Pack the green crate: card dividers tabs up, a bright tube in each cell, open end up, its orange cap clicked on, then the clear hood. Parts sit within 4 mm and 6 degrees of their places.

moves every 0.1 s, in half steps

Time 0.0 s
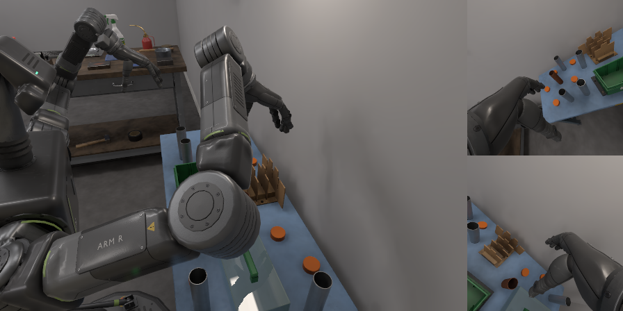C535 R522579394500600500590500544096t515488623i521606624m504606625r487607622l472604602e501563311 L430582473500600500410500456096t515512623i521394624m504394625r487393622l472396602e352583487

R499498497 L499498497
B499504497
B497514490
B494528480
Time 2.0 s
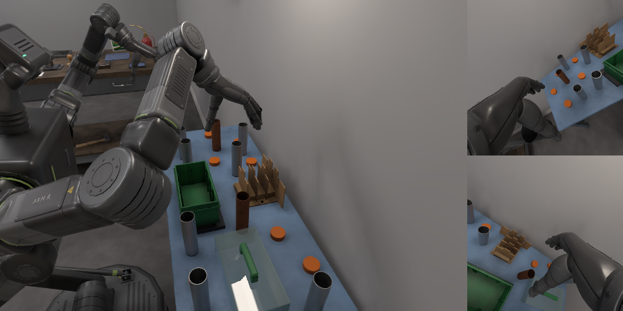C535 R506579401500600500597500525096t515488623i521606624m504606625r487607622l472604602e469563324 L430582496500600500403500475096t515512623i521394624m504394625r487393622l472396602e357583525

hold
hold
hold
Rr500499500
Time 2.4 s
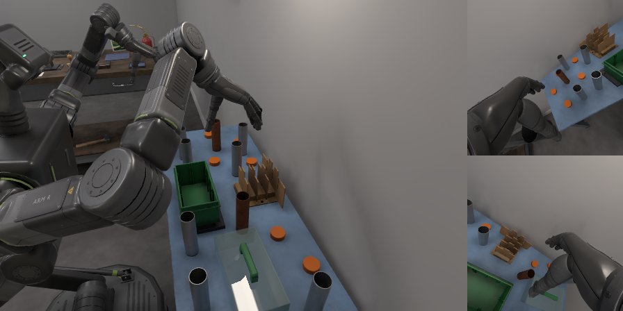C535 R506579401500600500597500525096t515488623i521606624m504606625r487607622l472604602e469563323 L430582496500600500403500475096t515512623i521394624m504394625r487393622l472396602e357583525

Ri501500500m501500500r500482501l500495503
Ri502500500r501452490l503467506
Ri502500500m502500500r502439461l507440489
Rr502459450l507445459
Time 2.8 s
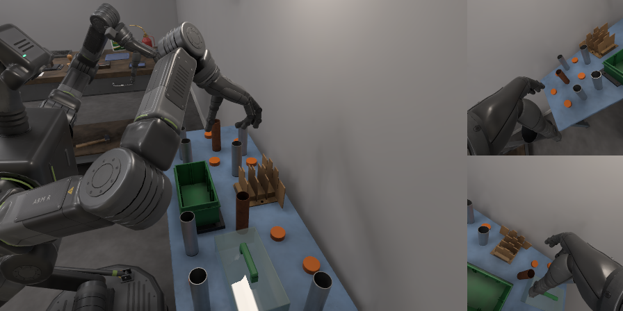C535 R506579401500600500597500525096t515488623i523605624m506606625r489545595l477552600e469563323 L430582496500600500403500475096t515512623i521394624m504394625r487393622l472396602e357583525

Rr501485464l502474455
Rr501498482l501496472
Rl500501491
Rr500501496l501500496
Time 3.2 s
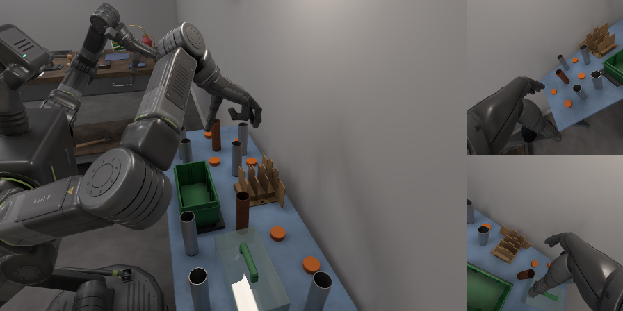C535 R506579401500600500597500525096t515488623i523606624m506606625r490540568l479539561e469563323 L430582496500600500403500475096t515512623i521394624m504394625r487393622l472396602e357583525

Rr500500498l500500498 Lr500501500
Rr500500499 Li501500500m501500500r500518501l500505503
Li502500500r500547490l503533506
Li502500500m502500500r502561461l507560489
Lr503541450l507555459
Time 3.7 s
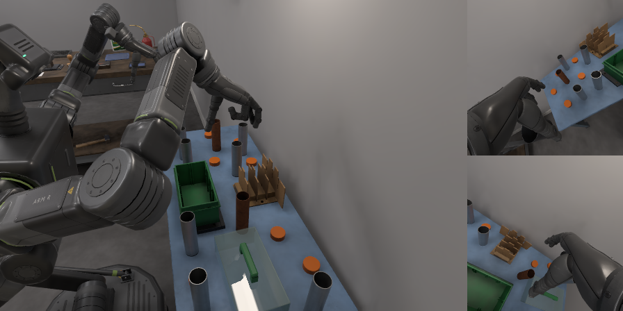C535 R506579401500600500597500525096t515488623i523606624m506606625r490540566l478539560e469563323 L430582496500600500403500475096t515512623i523395624m505394625r488445607l476434607e357583525

Lr502515460l502526455
Ll501504474
Ll500499490
R498496495t500502501i500495501m500498500 L500496496t500498501i500505501m500502500r500500498
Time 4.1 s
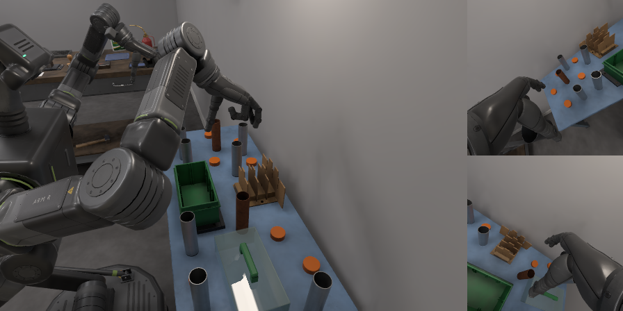C535 R506579401500600500597500525096t515488623i523606624m506606625r490540566l478539560e469563323 L430582496500600500403500475096t515512623i523394624m506394625r490460568l478461562e357583525

R495482484t500507501i500489501m500492500 L509480491t500493501i500511501m500508500
R492470467500498500500t500511501i500486501m500488500 L524466483t500489501i501514501m500512500r500500499
R484486437500496500500t500513501i501488500m500488500 L553476468t500487501i501512500m500512500
R480518410500494500500t500512500i501489500m500488500 L578502454t500488500i500511500m500512500
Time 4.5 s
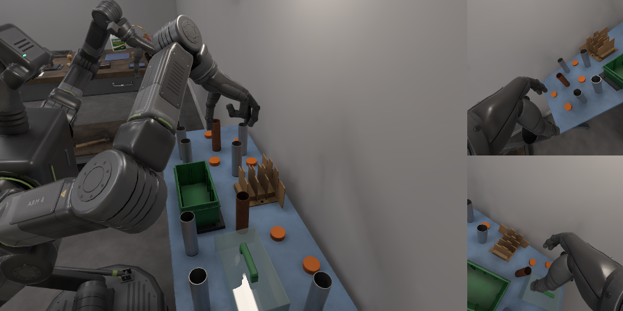C535 R505576397500600500596500526082t515497624i523592626m506596625r490540566l478539560e467563319 L434578495500600500403500475082t515503624i524408626m506404625r490460566l478461560e362577524

R478540396500492500500t500511500i500490500m500488500 L594524446t500488500i500511500m500512500
R478548396500492500500t500510500i500496500m500489500 L595532447t500488500i500511500m500512500
R474550398500492500500t500505500i500497500m500495500 L594536448t500488500i500512500m500512500e565468485
R472548402500494500500t500504500m500497500 L592534449t500490500i500512500m500512500
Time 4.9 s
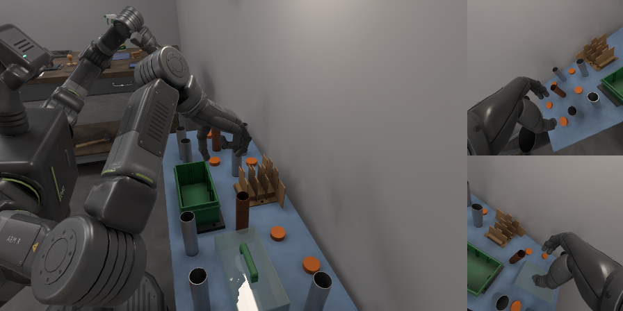C535 R500585375500600500595500532055t515512625i524582626m506581625r490540566l478539560e463572298 L455584483499600500403499475048t515486625i524425626m506421625r490460566l478461560e376570521

R472548399499494502500t500507499i499495499m500496499r500500499 L592534449t500491500i500512500m500512500
R474548398499494502500t499500500i500499500m500499500r500501500 L592534449t500490500i500506500m500511500
R476550399500492500500t500499500 L592536449t500490500i500505500m500505500
R476550399500492500500 L592536449t500496500m500504500
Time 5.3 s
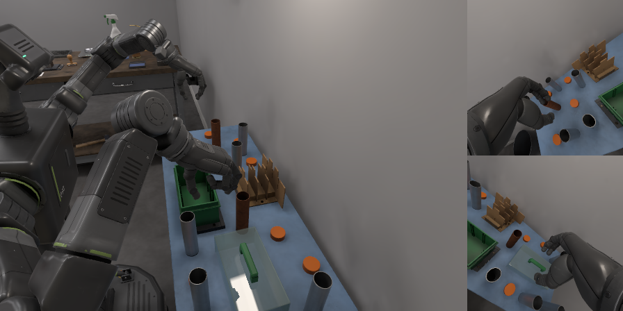C535 R495594357500600500594500535050t515514624i524579625m506579625r490540566l478539559e451582278 L471590474499600500403499475025t515475625i524435626m506434625r490460566l478461560e392565516

R475550401500492500500 L592536449t500498500m500501500e580486459
R475552401500494500500 L594536450t500494498i499504499m500505499r500500499l501499499
R476564413499494502500 L594534450t500497500i500500499m500501500r500501500l501500500
R481574426499496502500 L593536452t500499500i500499500r500501500
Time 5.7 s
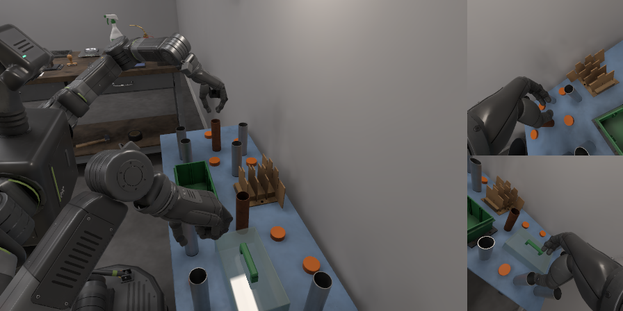C535 R490607336500600500592500540052t515513624i524580626m506580625r490541566l478539559e432591264 L492599462499600500403499475015t515468624i523439625m506438625r490460566l479461559e408564507

R487574454 L593536452r500500501
R494564477500498500500 L593536452r500499500e576506435
R496538494 L593534452
L594534455
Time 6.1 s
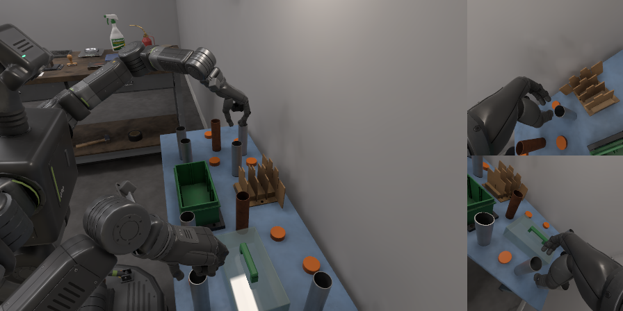C535 R488620329500600500591500542052t515513624i524580626m506580625r490541566l478539559e421594259 L511606452499600500403499475017t515469624i524437626m506437625r490460566l479461560e424565494

R497500501 L592536454
L592536454
L589540455
L583548458
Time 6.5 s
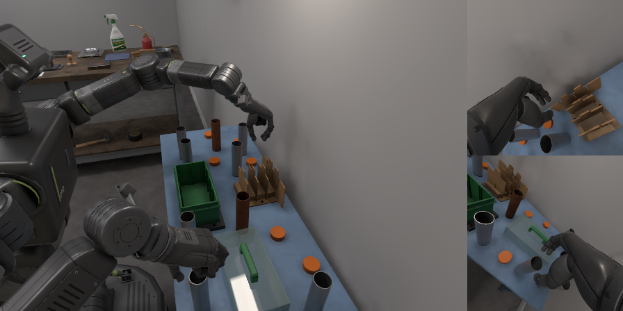C535 R488620329500600500591500542052t515513624i524580626m506580625r490541566l478539559e421594259 L530615442499600500403499475017t515469624i524437626m506437625r490460566l479461560e438572477

L560554469
R496496503 L533552483
L513534497
hold
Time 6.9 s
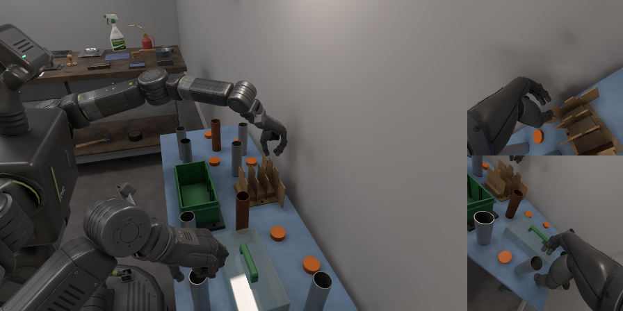C535 R488620329500600500591500542052t515513624i524580626m506580625r490541566l478539559e421594259 L539625437499600500403499475017t515469624i524437626m506437625r490460566l479461560e444580467

hold
hold
hold
hold
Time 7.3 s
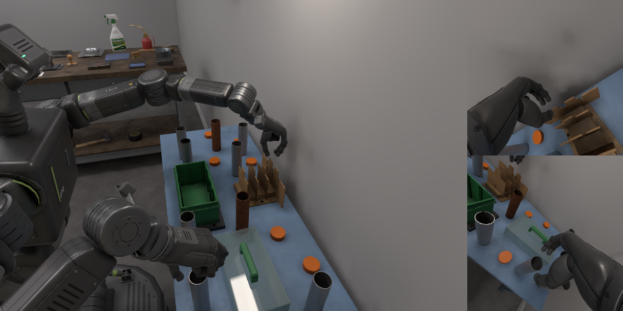C535 R488620329500600500591500542052t515513624i524580626m506580625r490541566l478539559e421594259 L539625437500600500403500475017t515469624i524437626m506437625r490460566l479461560e444580467

hold
R496496503 L496494505
hold
hold
hold
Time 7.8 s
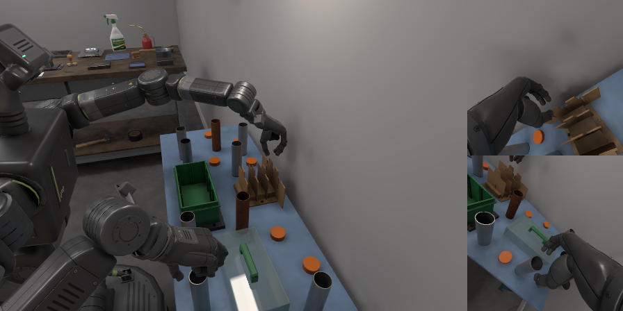C535 R488620329500600500591500542052t515513624i524580626m506580625r490541566l478539559e421594259 L539625438500600500403500475017t515469624i524437626m506437625r490460566l479461560e443579467

L496514503e500500500
L496530505501498498500
L496538505
L496538503
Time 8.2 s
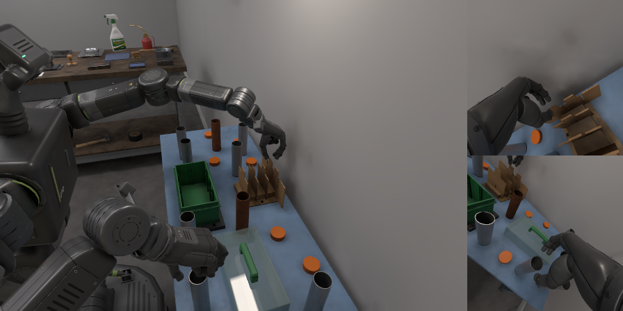C535 R488620329500600500591500542052t515513624i524580626m506580625r490541566l478539559e421594259 L539630438500600500403500474017t515469624i524437626m506437625r490460566l479461560e443580468

L497536501
L497532501
L497518501
hold
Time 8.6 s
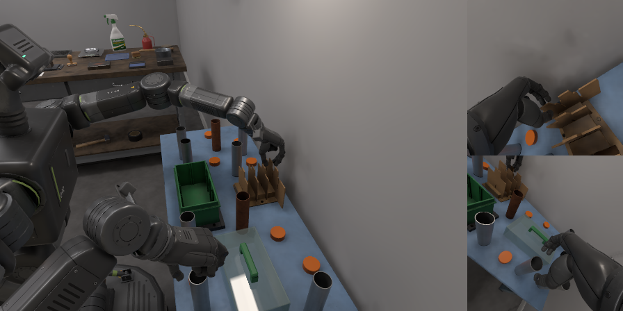C535 R488620329500600500591500542052t515513624i524580626m506580625r490541566l478539559e421594259 L538636438500600500403500474017t515469624i524437626m506437625r490460566l479461560e444584469

hold
Lt500498500i500503500m500503500
Lt500495500i500506500m500505500
Lm500505500
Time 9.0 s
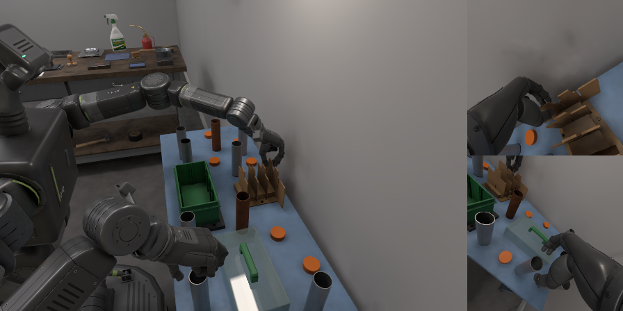C535 R488620329500600500591500542052t515513624i524580626m506580625r490541566l478539559e421594259 L538636438500600500403500474010t515466624i524441626m506441626r490460566l479461560e444584469

Lt500496500i500506500m500505500
Lt500496500i500506500m500505500
Lt500496500i500506500m500506500
Lt500496500
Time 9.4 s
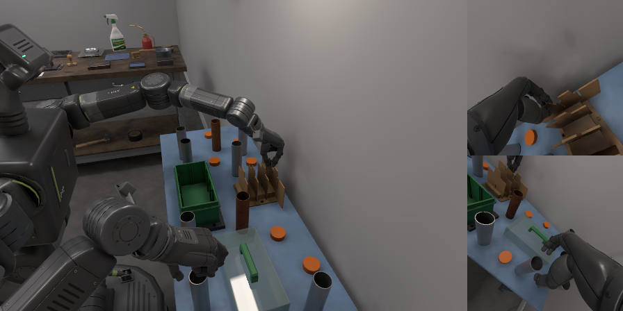C535 R488620329500600500591500542052t515513624i524580626m506580625r490541566l478539559e421594259 L538636438500600500403500474001t515463625i524447626m506446626r490460566l479461560e444584469

Lt501490496i498506497m500505497
Lt504468484i495516492m499514491r500500497l500500498
Lt508452466i493525485m498523483l500500497
Lt510450461i495529482m498525481r500500497l501500497
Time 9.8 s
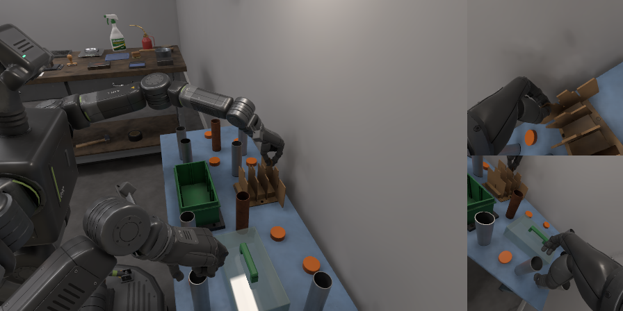C535 R488620329500600500591500542052t515513624i524580626m506580625r490541566l478539559e421594259 L539636438500600500403500474000t514460623i519448625m504448625r490460564l479461558e444584469

Li496530482r500500497l501499497
Li493529482m498525482r500500497
L497498501r500500497l500500498
Lr500500497l500500498
hold
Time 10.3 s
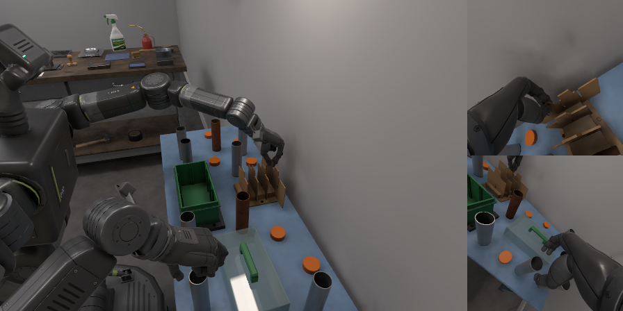C535 R488620329500600500591500542052t515513624i524580626m506580625r490541566l478539559e421594259 L539636438501600501403501474000t516459623i524448625m506448624r490460559l479460553e444584469

Lt508452462r500499497l500499498
hold
hold
L496498500r499499499l500499499
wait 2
Lr500498499l500499499
hold
L497484501
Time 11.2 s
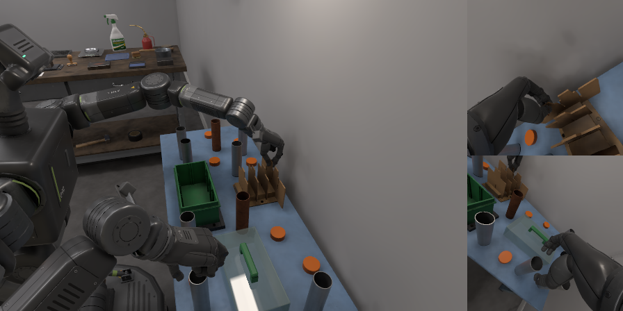C535 R488620329500600500591500542052t515513624i524580626m506580625r490541566l478539559e421594259 L538636438501600500403501474000t516459623i524448625m506448624r490457556l478458551e444584469

L497458501
L497424501
L496398500e495454482
L489384499e494448481
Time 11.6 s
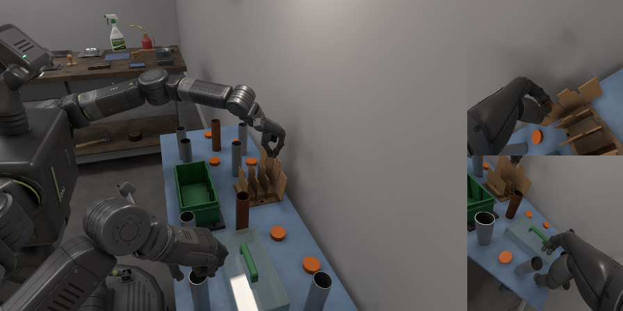C535 R488620329500600500591500542052t515513624i524580626m506580625r490541566l478539559e421594259 L538624438501600500403501474000t516459623i524448625m506448625r490457556l478458550e443578468

L479382497e486440487
L461392492t507452463
L440404486
L417424479499500497500
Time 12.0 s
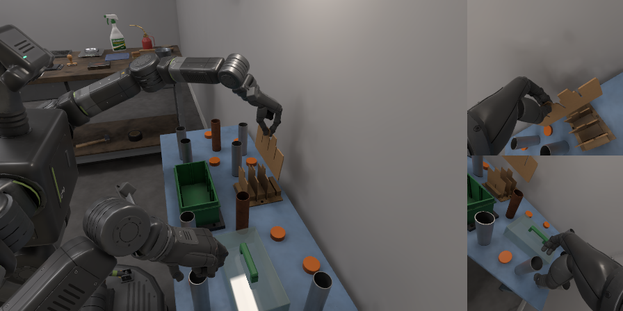C535 R488620329500600500591500542052t515513624i524580626m506580625r490541566l478539559e421595259 L532603436501600500403501474000t516459623i524448625m506448625r490457556l478458550e439567469

R496496503 L401448476
L389468472501500498500e454458553
L385480470501500498500e454464549
L386488469501500498500e456466541
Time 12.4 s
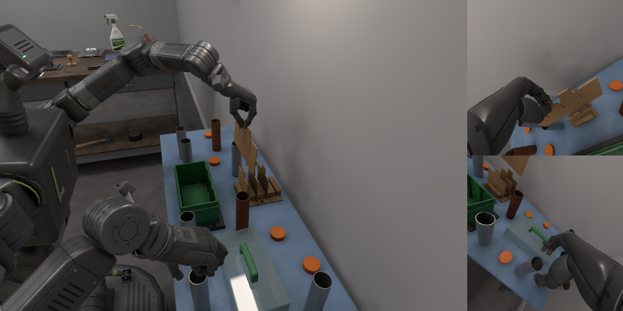C535 R488620329500600500591500542052t515513624i524580626m506580625r490541566l478539559e421595259 L514595432503600501404503474000t516459623i524448625m506448625r490457556l478458550e429558480

L383490470501500498500e456468534
L385494470
L383502470500500500500
L392520471500500500500
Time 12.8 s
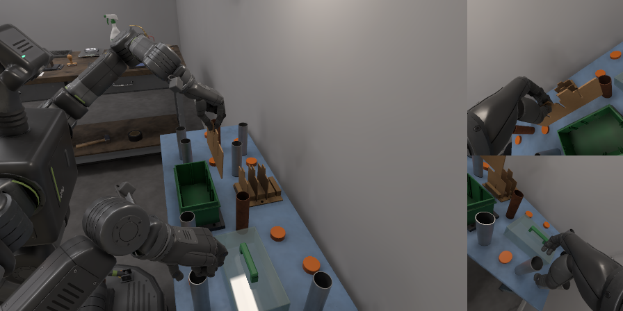C535 R488620329500600500591500542052t515513624i524580626m506580625r490541566l478539559e421594259 L489594425505600502404505474000t516459623i524448625m506448625r490457556l478458550e422553486

L403546475501500498500e484494514
L429564481e496502509
L461568490
L484552497
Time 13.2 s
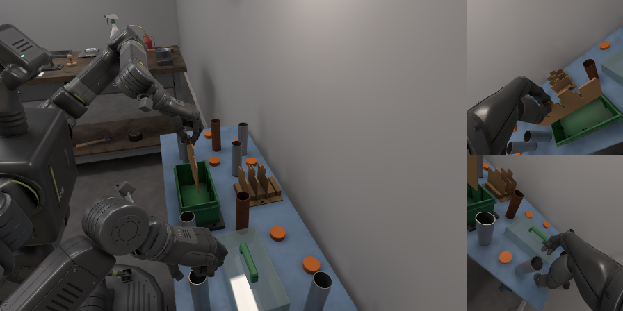C535 R488620329500600500591500542052t515513624i524580626m506580625r490541566l478539559e421594259 L474605421506600502404507474000t516459623i524448625m506448625r490457556l478458550e420553488

L496528500
hold
hold
hold
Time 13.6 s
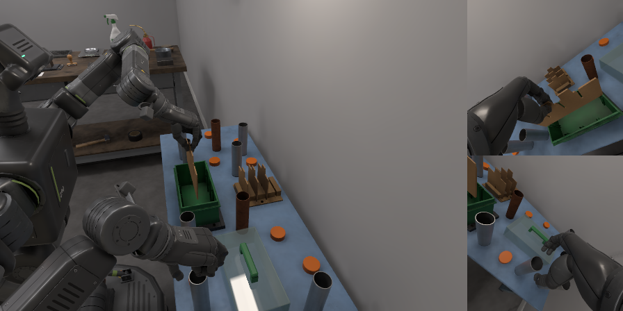C535 R488620329500600500591500542052t515513624i524580626m506580625r490541566l478539559e421594259 L474609421506600502404506474000t516459623i524448625m506448625r490457556l478458550e421554488

L498504504501502494500
L497510505501504489500
L497518505500504491500
L498522504t506452464
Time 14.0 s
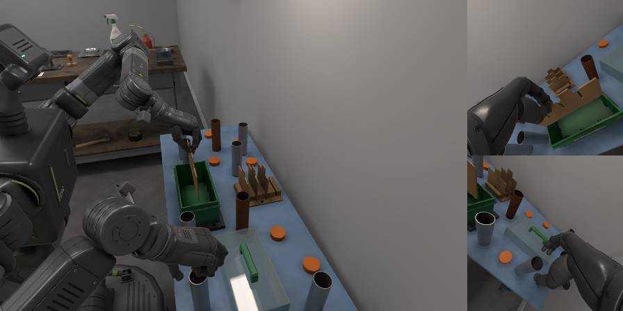C535 R488620329500600500591500542052t515513624i524580626m506580625r490541566l478539559e421594259 L474611421511599502404511476000t516459623i524448625m506448625r490457556l478458550e421555490

L499526502
L497522501
L497512501
hold
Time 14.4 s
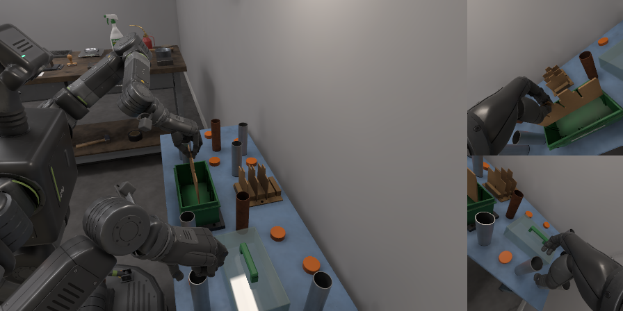C535 R488620329500600500591500542052t515513624i524580626m506580625r490541566l478539559e421594259 L474615421511599502404511476000t516459623i524448625m506448625r490457556l478458550e422557490

hold
L497498501
hold
L497510501
L497532501e509508495
L497552501
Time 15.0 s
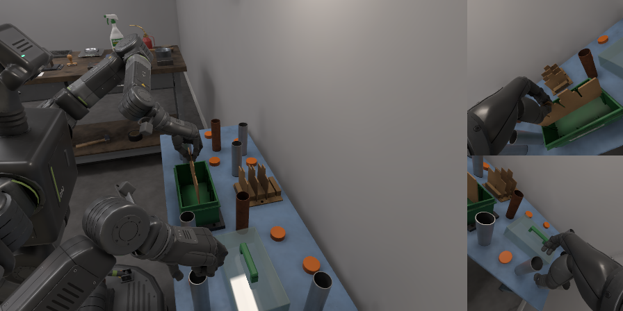C535 R488620329500600500591500542052t515513624i524580626m506580625r490541566l478539559e421594259 L474618421511599502404511476000t516459623i524448625m506448625r490457556l478458550e423558490

L497560501
L496562503
L496560503
L497554501
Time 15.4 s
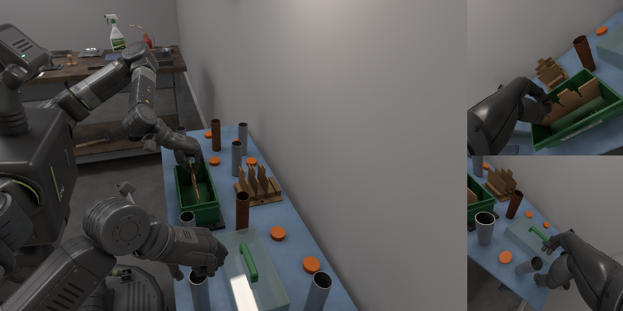C535 R488620329500600500591500542052t515513624i524580626m506580625r490541566l478539559e421594259 L474632421511599502404511476000t516459623i524448625m506448625r490457556l478458550e427564489

L497544501e514516489
L497528501t502472486i496516493m499514492e510512494
L497510501501500498500t499500500i500501500m500501500e504502495
Lt500501500i501499500m501499500e503504499
